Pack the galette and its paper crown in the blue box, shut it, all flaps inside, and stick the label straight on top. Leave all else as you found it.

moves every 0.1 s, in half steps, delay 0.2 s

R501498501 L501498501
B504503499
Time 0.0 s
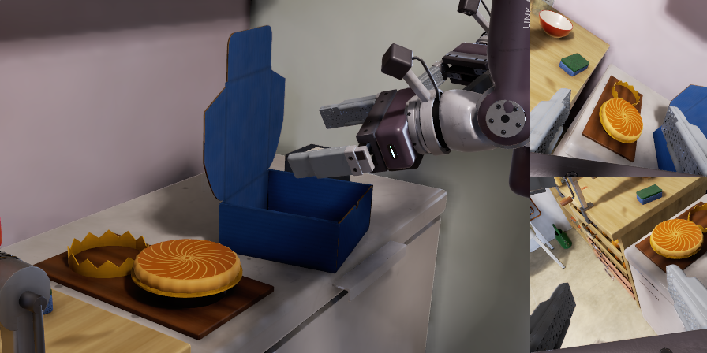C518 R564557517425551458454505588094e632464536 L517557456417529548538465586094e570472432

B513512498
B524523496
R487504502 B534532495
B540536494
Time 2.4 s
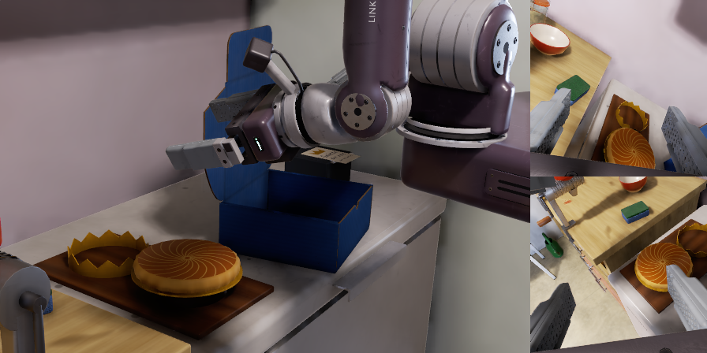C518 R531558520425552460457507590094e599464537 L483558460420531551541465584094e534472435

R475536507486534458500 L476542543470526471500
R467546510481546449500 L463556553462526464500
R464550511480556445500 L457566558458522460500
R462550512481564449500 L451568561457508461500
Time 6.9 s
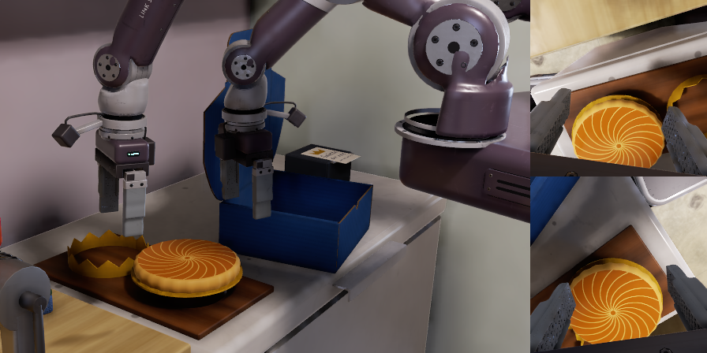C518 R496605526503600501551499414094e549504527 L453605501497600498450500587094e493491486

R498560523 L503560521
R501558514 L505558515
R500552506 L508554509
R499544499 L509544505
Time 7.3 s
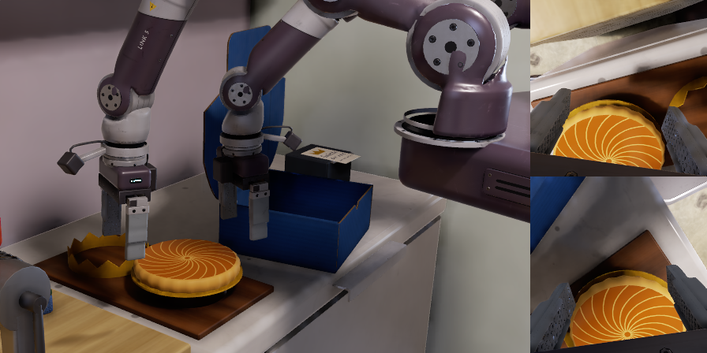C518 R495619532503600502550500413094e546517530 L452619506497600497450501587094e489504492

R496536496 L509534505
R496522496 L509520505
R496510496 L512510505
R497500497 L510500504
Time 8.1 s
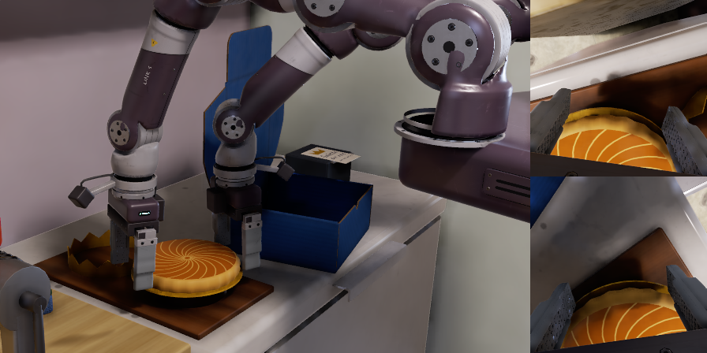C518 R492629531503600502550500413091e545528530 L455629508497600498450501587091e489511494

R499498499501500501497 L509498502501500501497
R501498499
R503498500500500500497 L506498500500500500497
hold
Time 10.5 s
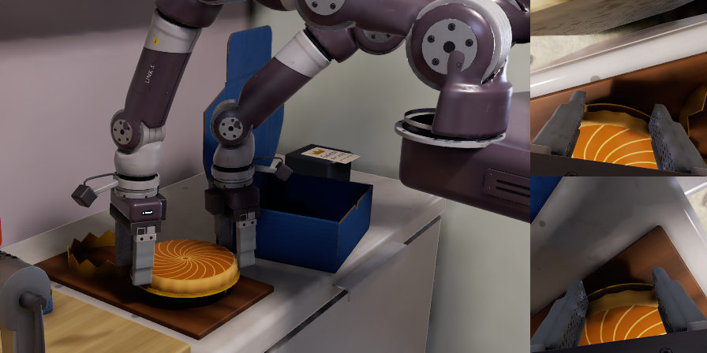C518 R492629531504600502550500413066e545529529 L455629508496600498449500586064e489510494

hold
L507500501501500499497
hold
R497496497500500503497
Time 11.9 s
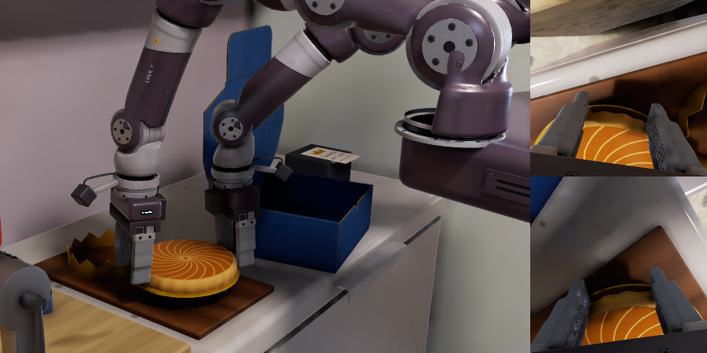C518 R492629531504600503550500413063e545529529 L455629508496600498450500587059e489510494

L508500500501500499497
hold
hold
hold
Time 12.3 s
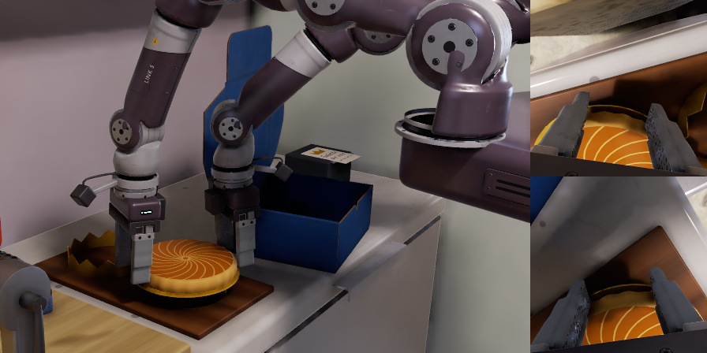C518 R492629531504600503550500413063e545529529 L455629508496600498450500586058e489510494

hold
hold
hold
hold
hold
hold
hold
R500496497
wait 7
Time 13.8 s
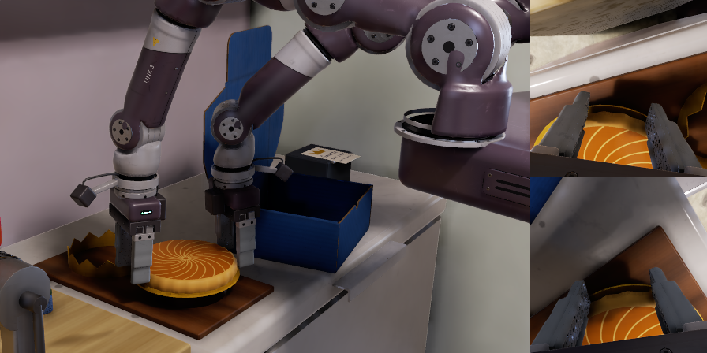C518 R492629531504600503550500413063e545529529 L455629508496600498450500586058e489510494

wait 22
R499492499 L508496500
R499486499 L510490501
R503478500499498501500 L516482501500498500503
R511472499 L524474500500496500500
R518464500500496503500 L534466501501494499500
R526456504500494503500 L543462500500492497500
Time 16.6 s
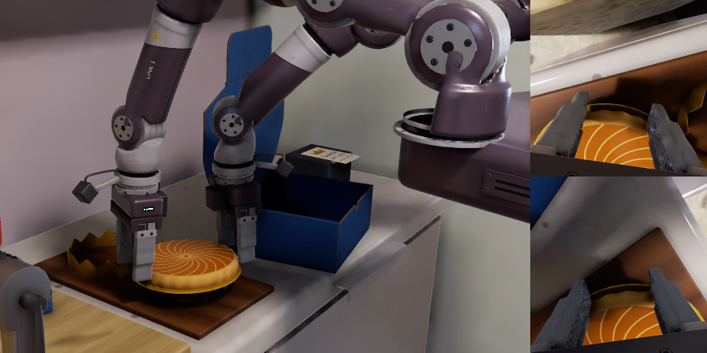C518 R493626531504600502551500414061e545524529 L457626508496600498449500586061e490506494

R533450508499490501500 L552456501500490497500
R543450514497488500500 L557452505501488499500
R549454523500486500500 L561454509501484499500
R553458531500484500500 L566458516500484500500
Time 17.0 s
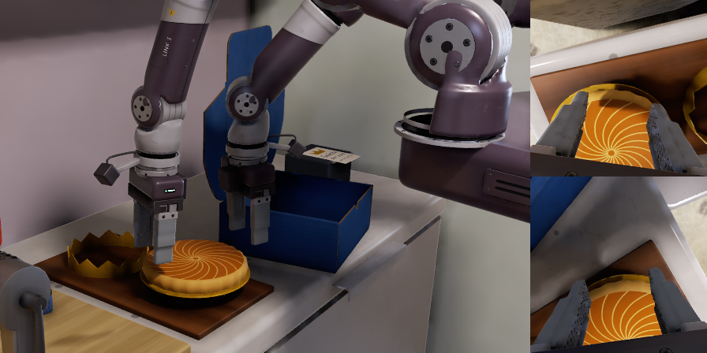C518 R500617533503600502557500418061e547510531 L466617508496600498443500582061e495496495

R555466541499484499500 L568466523499484499500
R551472548499484499500 L566472532501482499500
R550478555501482499500 L565480539501482499500
R546484560501482499500 L562484545500482500500
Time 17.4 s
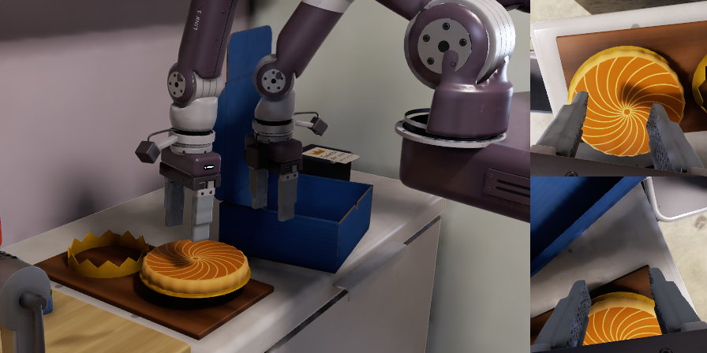C518 R510610541502600502566500425061e552498536 L479610513497600498433500575061e503487500

R541490566501482499500 L560490550500482500500
R537494570500482500500 L556494555501482499500
R534496573500482500500 L552496559501484499500
R531496573500484500500 L550498561501484499500
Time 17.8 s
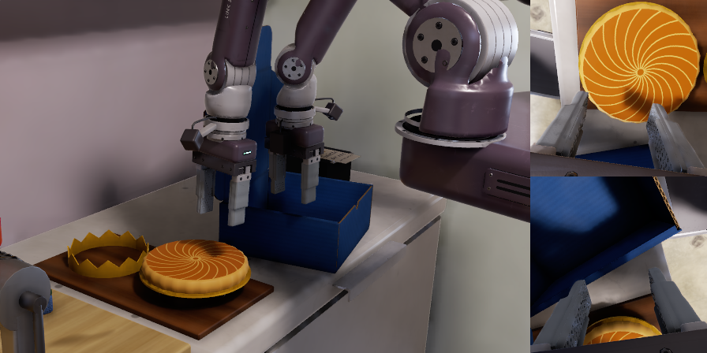C518 R518608555502600503575501434061e555493545 L491608523497600497424500565061e511485507

R528498573501484499500 L549498562501484499500
R526498574501484499500 L545498564501484499500
R524498575500484500500 L543498565501484499500
R523498577500484500500 L542498567501484499500
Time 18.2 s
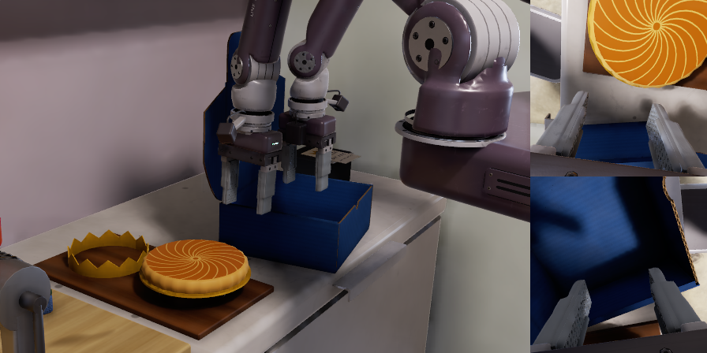C518 R523607571502600503583500444061e559492555 L500608536498600496417500556061e519486515

R523498577500484500500 L542498567500484500500
R521498575503484500500 L542498564501484501500
R520498568503484500500 L539498559503484500500
R516498560501486501500 L534498552501486499500
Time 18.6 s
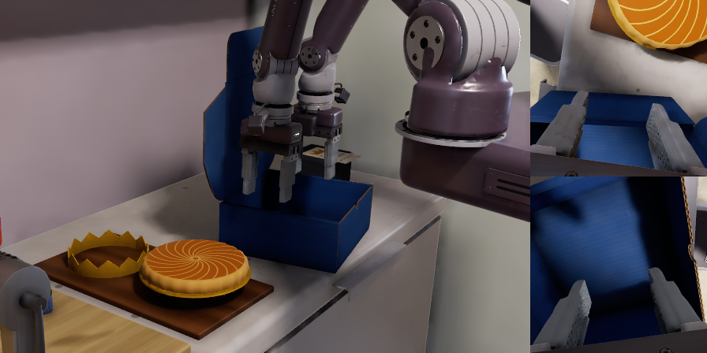C518 R527607585501600503588500453061e562493563 L508608548498600496412500547061e524488521

R514498550500488500500 L528500544501488499500
R511498539500490500500 L525498535501490499500
R507498528 L518498524501494499500
R505498518503496500500 L511498515501496501500
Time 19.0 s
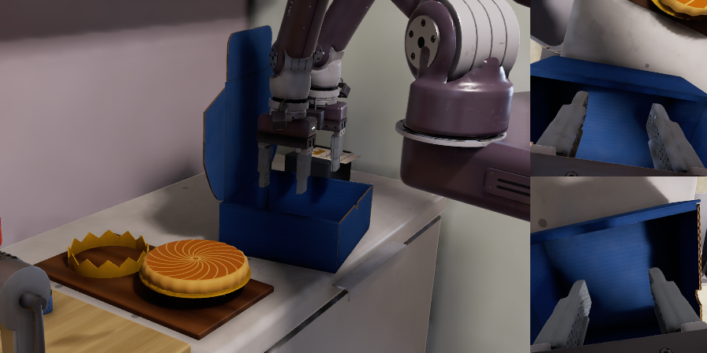C518 R530607599501600503593500463061e566496571 L515608560499600496407500537061e531492526

L506498505
L503498500
R503498497500500500500
R501498499
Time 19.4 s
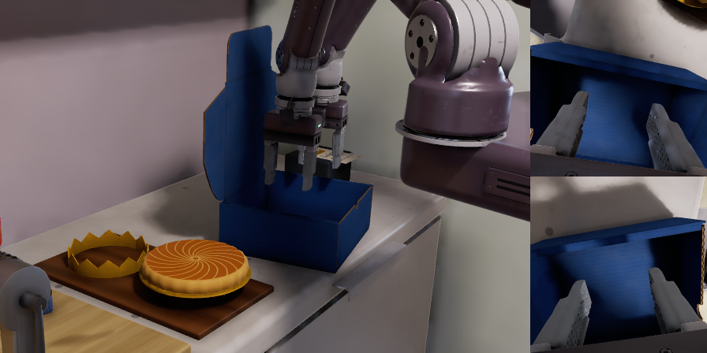C518 R531607601501600504593501464061e566496572 L517608562498600496406499535061e532493527

hold
hold
hold
R500498494 L500498497
R498498493 L498498496
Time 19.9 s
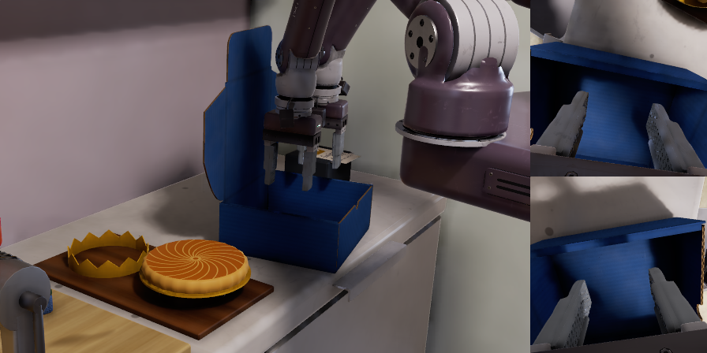C518 R531607601501600504593500464061e566496573 L516608562498600496406500535061e532493527

hold
L501500496
hold
hold
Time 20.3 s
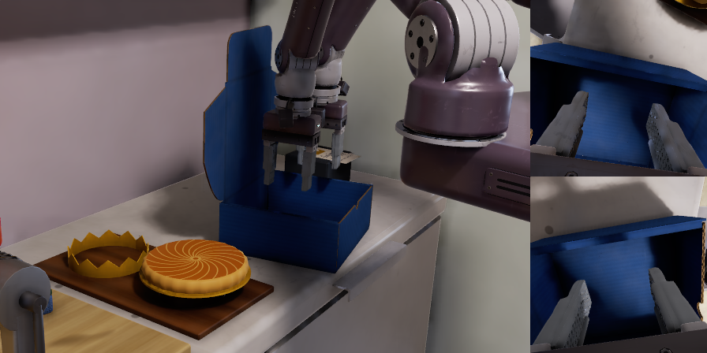C518 R531607601501600504593500464061e566496572 L516608562498600496407500535061e532493527

R501496490500504500533 L495496490500502500533
R500496479500506500500 L488496481501506499500
R496496462500510500500 L478494464501510499500
R493498448500514500500 L469494451500514500500
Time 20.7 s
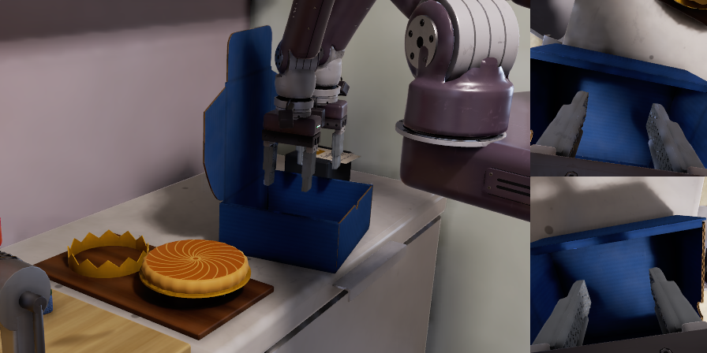C518 R531607600501600504593500463075e566496572 L516608561498600496407500536066e532492527

R488496433500518500500 L460494437500518500500
R488498417499522499500 L453496426500522500500
R485496409500524500500 L448496417500524500500
R486498404500524500500 L448498411499524501500
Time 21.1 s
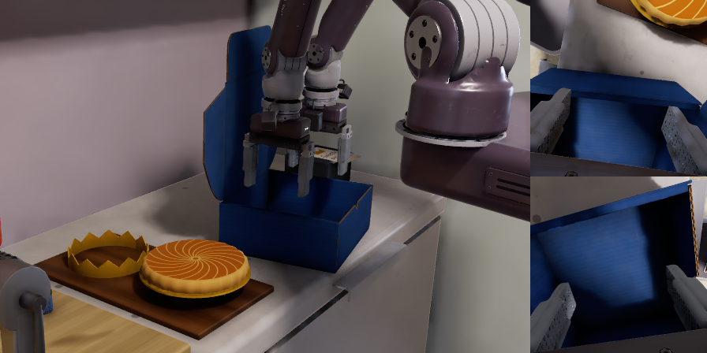C518 R529607588501600503588500453094e563493564 L508607550499600497412500547094e525488520

R484498403500524500500 L447498412499524501500
R483498402499524499500 L447498415499524501500
R477498402500524500500 L441500418499524501500
R472500405499524501500 L437500423499524501500
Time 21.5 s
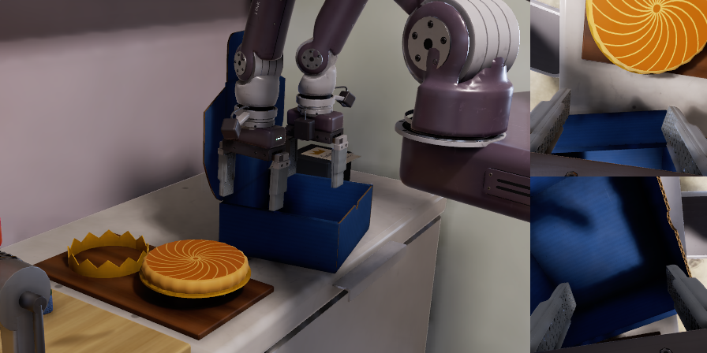C518 R526607571502600504580500440094e560491555 L499607535499600498420500560094e518486513

R464502409499524501500 L429500429497524500500
R455502415499524499500 L424500438499524501500
R450502421499524499500 L420502445499524501500
R450502426499522501500 L422502452499522501500
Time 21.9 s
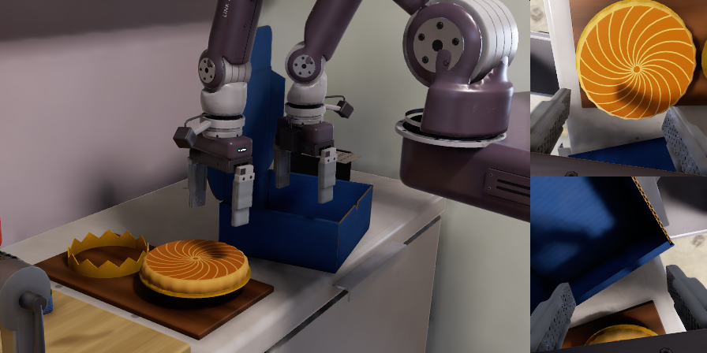C518 R518607549503600503566501425094e555493539 L483607517499600498433501575094e505486500

R454502438499520501500 L431502460497520503500
R463502451499516501500 L446500468497516503500
R475500465499510501500 L462498477499510501500
R486498477499506501500 L477498487499506501500
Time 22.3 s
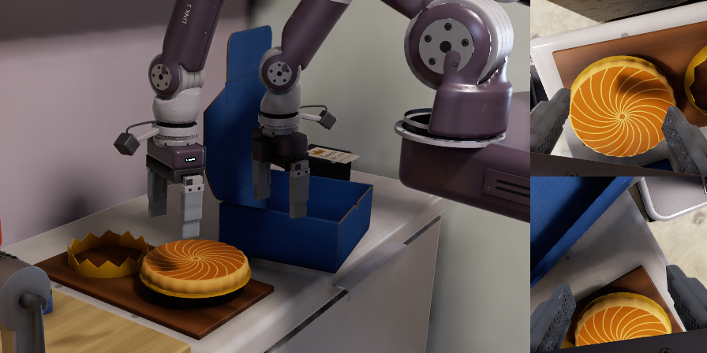C518 R509608535504600502555500416094e552497532 L469608509498600498445500583094e499488494

R494498489 L490498494
hold
L503498500501500501500
hold
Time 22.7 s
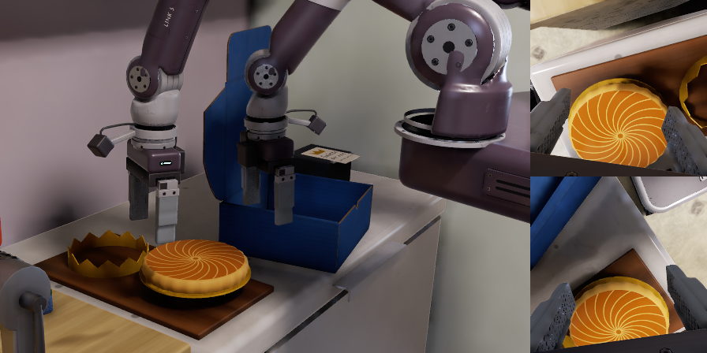C518 R505608530504600502550500414094e551500529 L463609505498600498450501586094e496490491

hold
hold
hold
R504498501 L504496501
R506498502 L504496504
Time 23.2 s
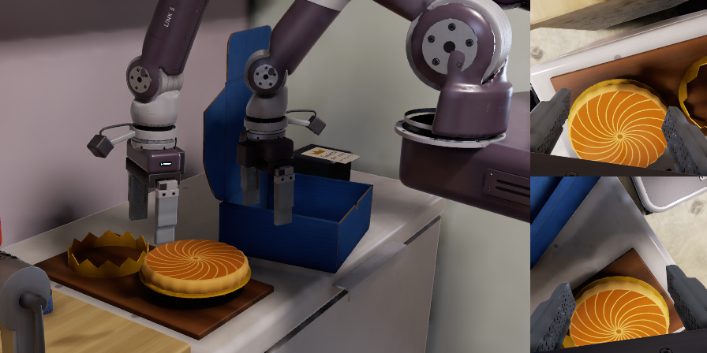C518 R505608530503600501550500414094e551500529 L463609505497600499450500586094e496490491

hold
hold
hold
R499506501 L500506500
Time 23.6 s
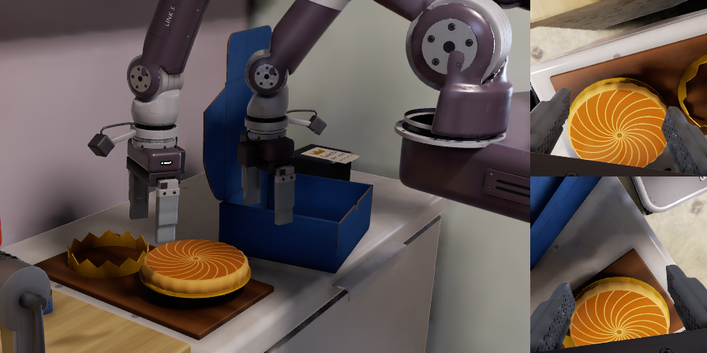C518 R505608530503600501550500414094e551500529 L463608506497600498450500586094e496490491

R492516503501502501500 L493518502
R483530507 L485534505
R476542508 L478544507
R475550510 L479550505499502501500
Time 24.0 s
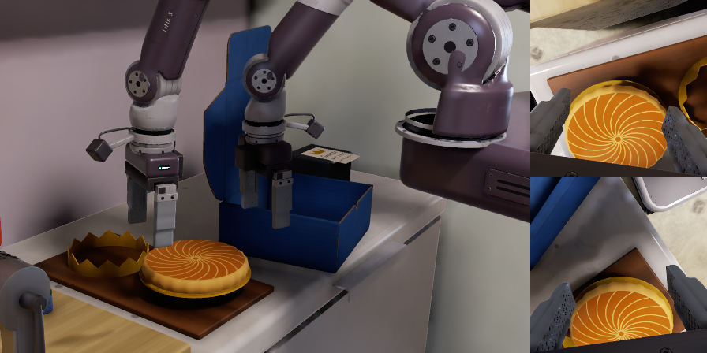C518 R503612531503600502550500413094e549504529 L461612506498600498450500586094e494494492

R479550505 L485552505
R487548502 L496550504
R496544499 L503544503
R497538497 L509536502
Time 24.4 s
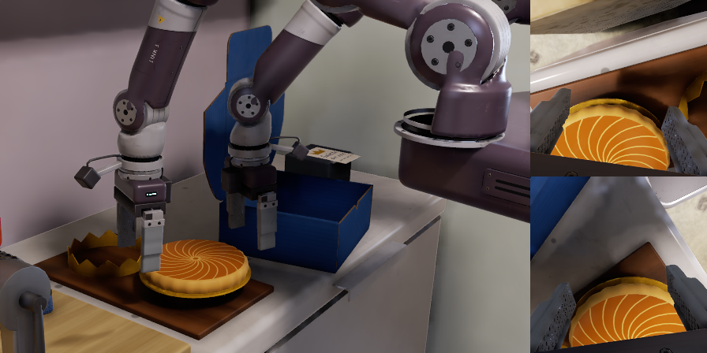C518 R498622532503600502550500413094e546517530 L457624507498600498450501587094e491505493

R496530496 L510528504
R496518496 L509518505
R497508497 L509508505
R497500497 L509500505
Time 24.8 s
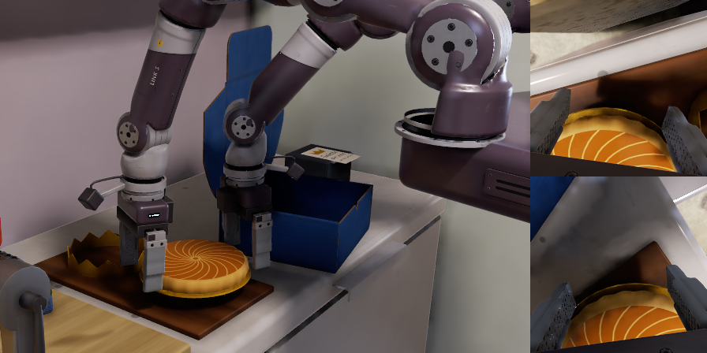C518 R497629531503600502550500413094e546524530 L459631508497600498450501587094e490511495

R498498496500500500497 L509496502500500500497
R498498496 L509496502
R499498499500500500497 L507498504500500500497
R499498499 L506498502
